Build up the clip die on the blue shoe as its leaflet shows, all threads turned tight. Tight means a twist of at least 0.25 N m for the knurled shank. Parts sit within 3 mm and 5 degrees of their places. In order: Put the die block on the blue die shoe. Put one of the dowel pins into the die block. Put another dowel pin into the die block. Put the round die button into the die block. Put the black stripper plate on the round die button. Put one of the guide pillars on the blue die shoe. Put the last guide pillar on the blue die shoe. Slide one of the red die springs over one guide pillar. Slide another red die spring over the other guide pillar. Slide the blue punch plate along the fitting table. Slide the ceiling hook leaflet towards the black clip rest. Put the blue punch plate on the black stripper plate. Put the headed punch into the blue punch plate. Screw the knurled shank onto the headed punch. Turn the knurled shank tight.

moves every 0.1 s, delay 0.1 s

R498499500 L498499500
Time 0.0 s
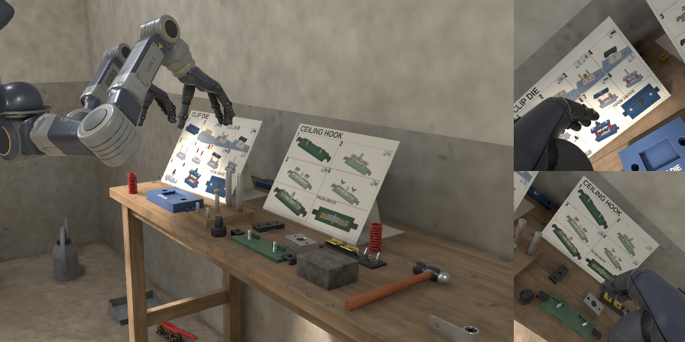C514 R467556590500600500579500561096t515488623i521606624m504606625r487607622l472604602e431551513 L419571705500600500421500439096t515512623i521394624m504394625r487393622l472396602e382567634

L498499501
L498496504501499498500
L497491508501497496500e501501509
L495485513502496493500e501503516
L493479518503495491500e500506520
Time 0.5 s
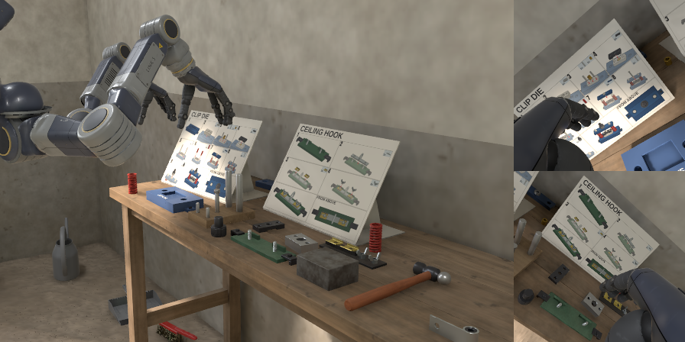C514 R467556590500600500579500561096t515488623i521606624m504606625r487607622l472604602e431551513 L419569706502600501422503437096t515512623i521394624m504394625r487393622l472396602e382567635

L491473521504494489500e500504524
L489468523505494487500e499506528
L487462523507494485500e497507533
L485458522508494485500e494509538
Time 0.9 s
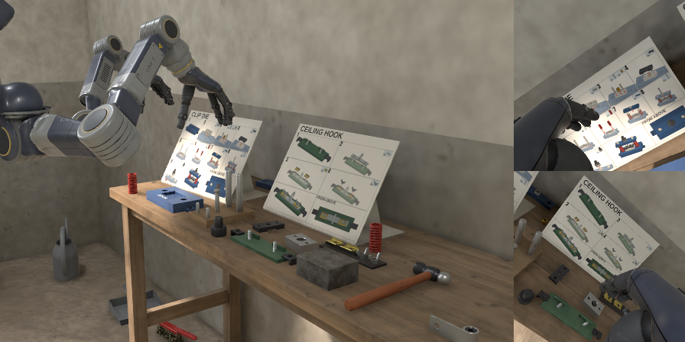C514 R467556590500600500579500561096t515488623i521606624m504606625r487607622l472604602e431551513 L417557715518598508430519432096t515512623i521394624m504394625r487393622l472396602e382569646

L484457519509495485500e492509539
L483457515511497485500e488509542
L483457508512499486500e484510545
L484462501512501488500e479510547
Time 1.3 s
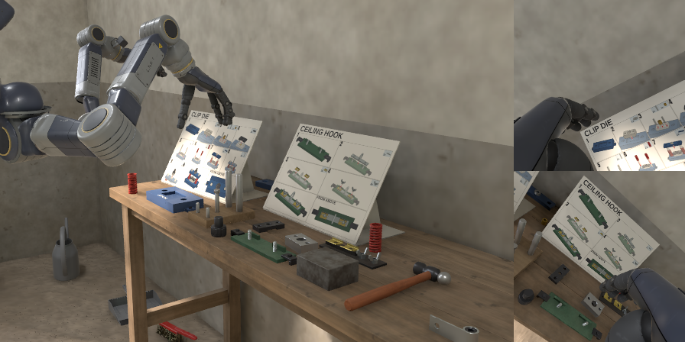C514 R467555590500600500579500561096t515488623i521606624m504606625r487607622l472604602e431551513 L411538724538589524442544432096t515512623i521394624m504394625r487393622l472396602e378573663

L487470495512504491500e474511547
L491478489511506494500e470510545
L502488484510508499500e467508543
L514497483510510503500e467504538
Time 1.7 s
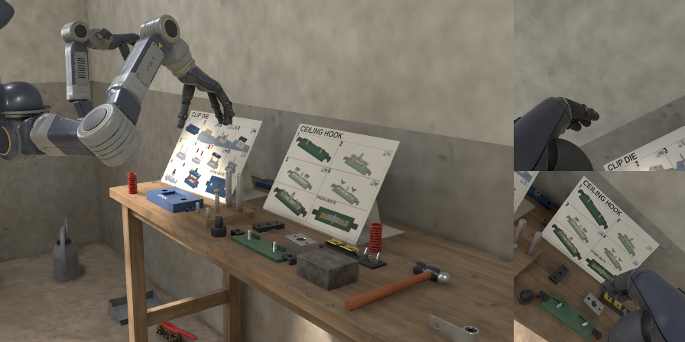C514 R467555590500600500579500561096t515488623i521606624m504606625r487607622l472604602e431551513 L407523723551577538446563444096t515512623i521394624m504394625r487393622l472396602e367576684

L509499487507510503500e465498536
L495502490503508504500e461493536
L485508492501506506500e454490536
L483517494499504508500e451490532
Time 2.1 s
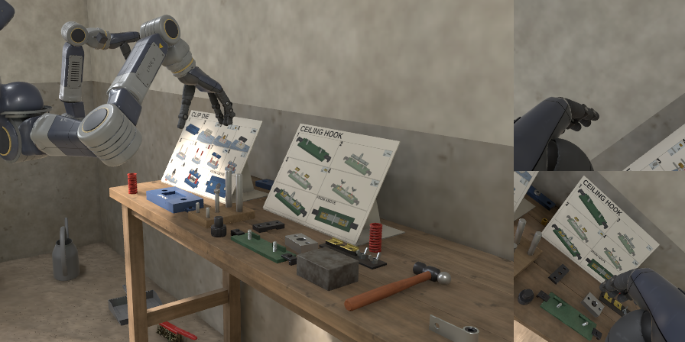C514 R468556590500600500579500561096t515488623i521606624m504606625r487607622l472604602e431551513 L410523717552576540436565459096t515512623i521394624m504394625r487393622l472396602e351575700

L482525496496503510500e451489526
L481532498494502512500e451491521
L479537500492501513500e451490516
L477539500490499514500e453489512
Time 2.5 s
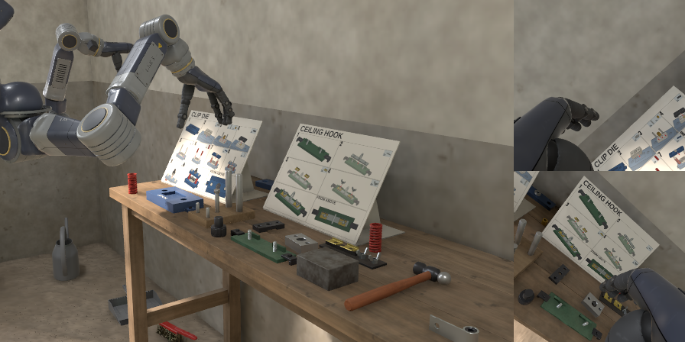C514 R467555590500600500579500561096t515488623i521606624m504606625r487607622l472604602e431551513 L402535715541585534425553460096t515512623i521394624m504394625r487393622l472396602e329571712

L474539501489498514500e455489508
L473539501489497513500e458490504
L473537500489496512500e463491501
L473532499489495511500e468491499
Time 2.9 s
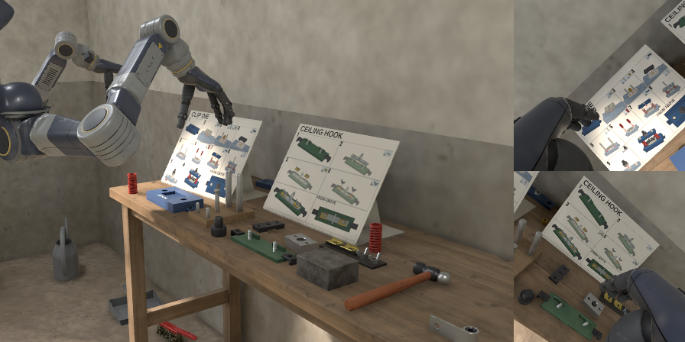C514 R467555590500600500579500561096t515488623i521606624m504606625r487607622l472604602e431551513 L391553714521596521418529451096t515512623i521394624m504394625r487393622l472396602e308567716

L475528499489495510500e473492498
L478524499491496509500e476495498
L481518498493497507500e482497498
L486512498494497505500e487495498
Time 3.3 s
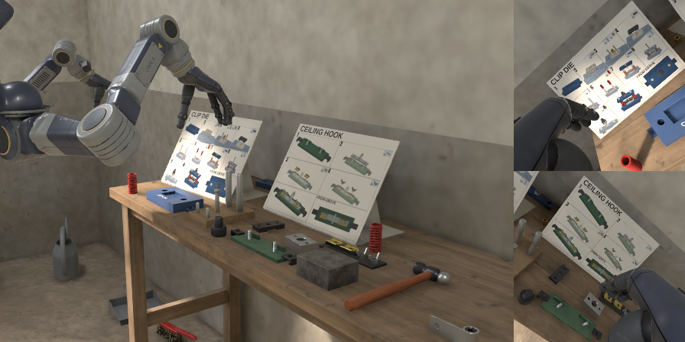C514 R467556590500600500579500561096t515488623i521606624m504606625r487607622l472604602e431551513 L379567714505600506419508442096t515512623i521394624m504394625r487393622l472396602e295564715

L491508498496498503500e493496498
L495503499e496498499
L498501499
hold
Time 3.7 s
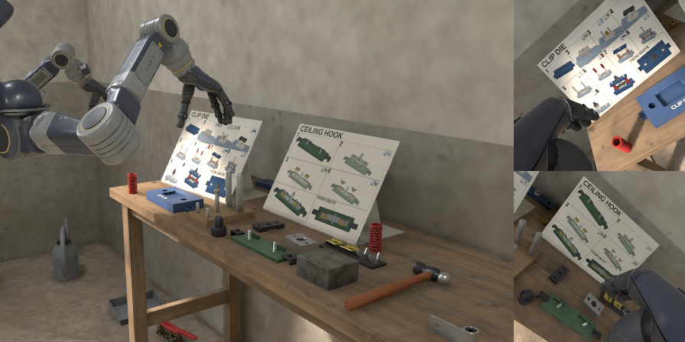C514 R467555590500600500579500561096t515488623i521606624m504606625r487607622l472604602e431551513 L375571713500600500420500439096t515512623i521394624m504394625r487393622l472396602e290562714

hold
hold
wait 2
L498499499
hold
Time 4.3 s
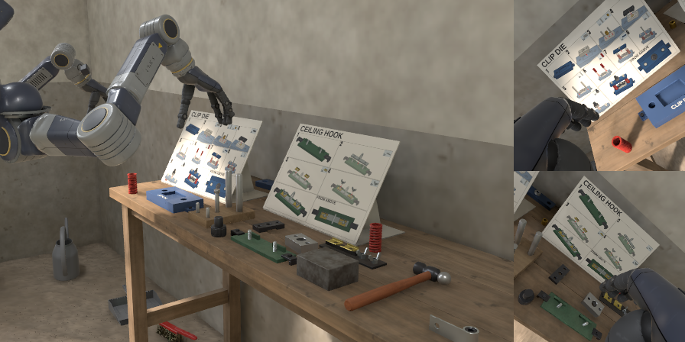C514 R467555590500600500579500561096t515488623i521606624m504606625r487607622l472604602e431551513 L375571713500600500420500439096t515512623i521394624m504394625r487393622l472396602e290562715

hold
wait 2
Li501500500r500508501l500501501
Li502500500m501500500r500538496l502520507
Li502500500m502500500r502562471l505552498
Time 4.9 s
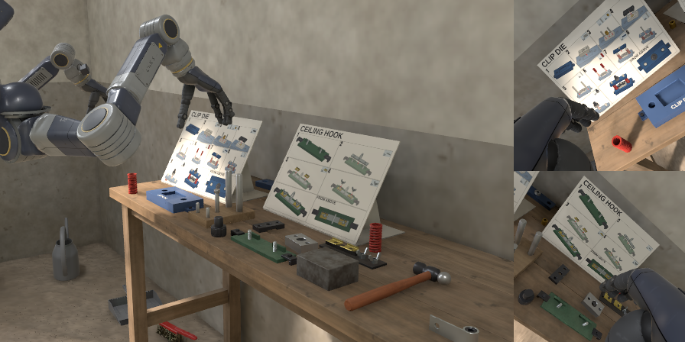C514 R467555590500600500579500561096t515488623i521606624m504606625r487607622l472604602e431551513 L375571713500600500420500439096t515512623i522395624m504394625r487400622l472397603e290562714

Lr502551451l507561471
Lr503523453l505538452
Ll502511465
Ll500499484
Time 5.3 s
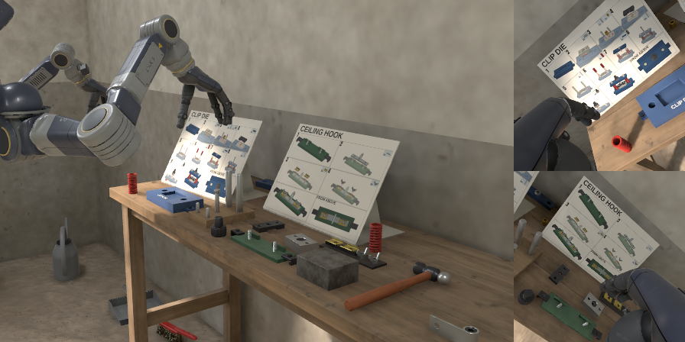C514 R467555590500600500579500561096t515488623i521606624m504606625r487607622l472604602e431551513 L375571713500600500420500439096t515512623i523394624m506394625r490460571l479462568e290562714

Lr500500498
Lr500500499
Ri501500500r500492501l500499501 Ll500500499
Ri502500500m501500500r500462496l502480507
Rm502500500r502438470l505448498
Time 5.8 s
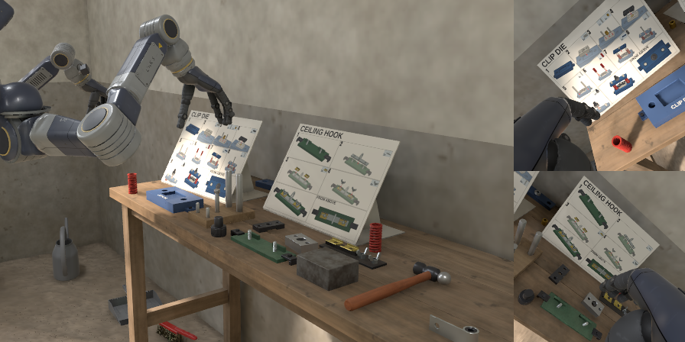C514 R467555590500600500579500561096t515488623i521606624m504606625r487604622l472604602e431551513 L375571713500600500420500439096t515512623i523394624m506394625r490460566l479461560e290562714

Rm502500500r503449450l507439471
Ri501500500r503477453l505462452
Rl502489465
Rr500500492l500501484
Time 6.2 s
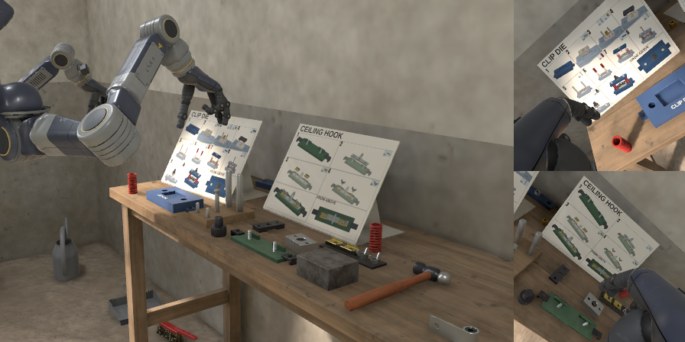C514 R467555590500600500579500561096t515488623i523605624m506606625r490540575l479538576e431551513 L375571713500600500420500439096t515512623i523394624m506394625r490460566l478461560e290562714

Rl501500497
Rl500500498 B502500500
B510502499
B520504498
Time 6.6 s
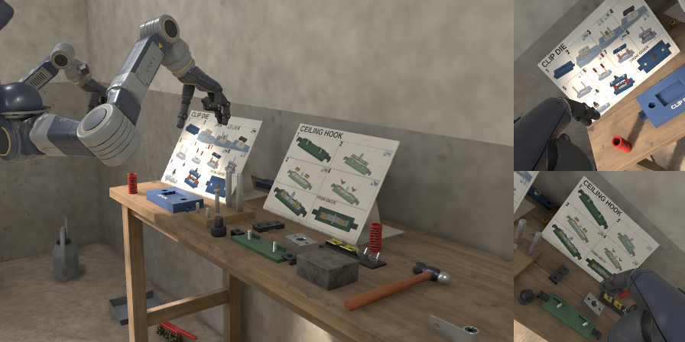C514 R467555590500600500579500561096t515488623i524605624m506606625r490540567l479538561e431551514 L375571713500600500420500439096t515512623i523394624m506394625r490460566l478461560e291562715

R502501503l500500499 B530506497
B539507496
B546508495
B551509495
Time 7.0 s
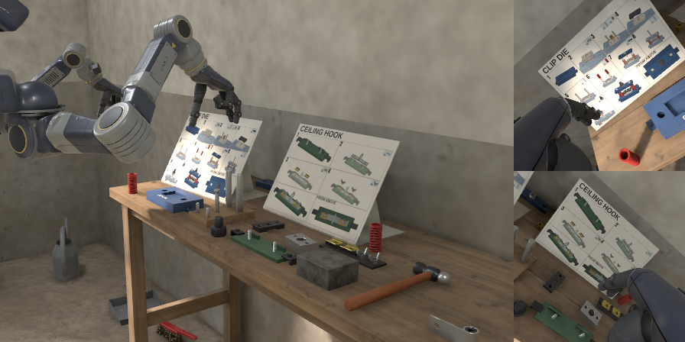C514 R476555598500600500580500560096t515488623i524605624m506606625r490540567l478539560e439551522 L384570721500600500420500440096t515512623i523394624m506394625r490460566l478461560e300562724

B554510495
B555510495
B553509494
B549508495
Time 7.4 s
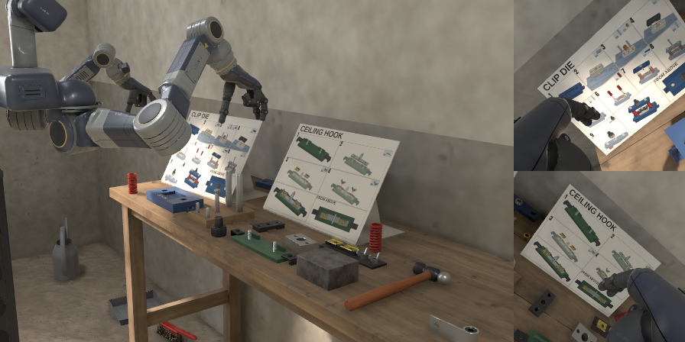C514 R493556614500600500581500559096t515488623i524605624m506606625r490540567l478539560e454551538 L403571739500600500419500441096t515512623i523394624m506394625r490460566l478461560e318562743

B544508496
B537507496
B528505497
B517503498
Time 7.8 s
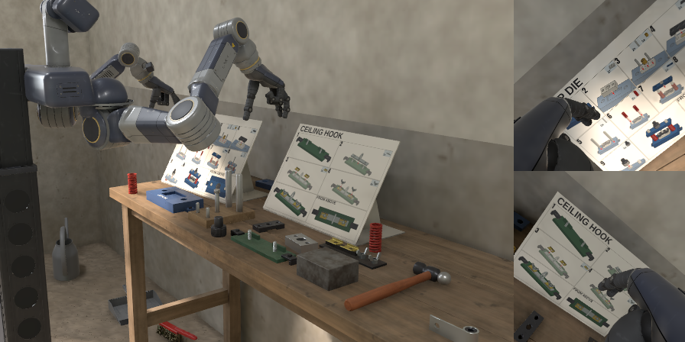C514 R507556627500600500581500558096t515488623i524605624m506606625r490540567l478539560e467551551 L419571752500600500418500443096t515512623i523394624m506394625r490460566l478461560e334562757

B507501499
hold
hold
hold
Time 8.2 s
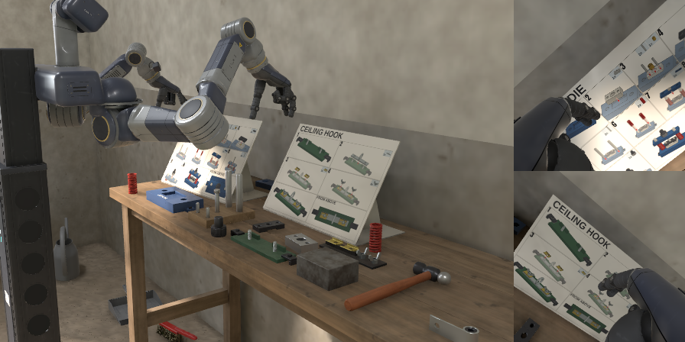C514 R509555629500600500582500558096t515488623i524605624m506606625r490540567l478539560e470551554 L422571755500600500418500443096t515512623i523394624m506394625r490460566l478461560e338562761

hold
R505513495500495500500t500502501i500498501m500498500 L496506512
R508525486500489500500t500505501i500496501r500500499 L489510523
R509529482500486500500t500502501i500499501m500498500 L485514530
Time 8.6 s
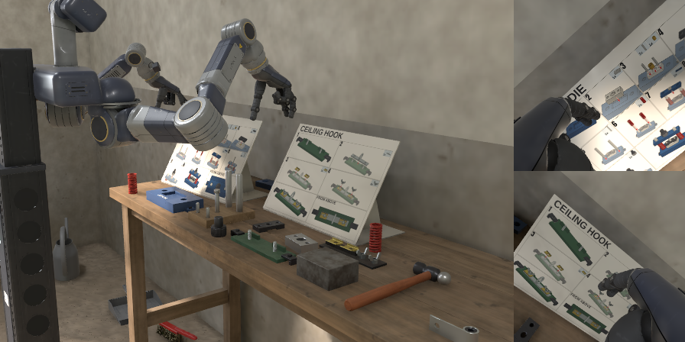C514 R510558628500600500580500560096t515488623i524605624m506606625r490540567l478539560e470553553 L422572757500600500418500443096t515512623i523394624m506394625r490460566l478461560e337564760

R509529482500484500500 L484516535
R510529484500482500500e492528494 L484517538e483516493
R510528485500482500500e493524496 L484518539e483513492
R509527486500482499500e495523500 L484519538500499500500
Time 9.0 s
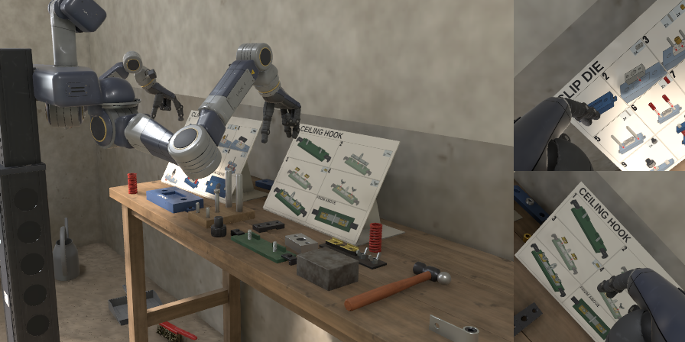C514 R515571621499600500563500578096t515490624i524603625m506604625r490540566l478539560e466567549 L415579772500600500418500443096t515512623i523394624m506394625r490460566l478461560e329572758

R509526486500482499500e496520501 L484519535
R509526485500482500500e498515502 L487518528
R508525485500483500500 L491516520
R508524486500483500500 L495509510
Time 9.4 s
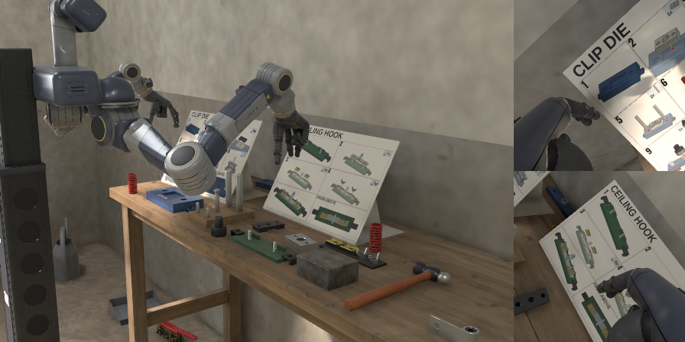C514 R520583615500600500539500592096t515490624i524602625m506604625r490540566l478539560e464576550 L409587788500600499418500442096t515512623i523394624m506394625r490460566l478461560e324577754

R509525487500482500500 L498502502
R508525486500482500500
R508525486500482499500
R508526487500482499500
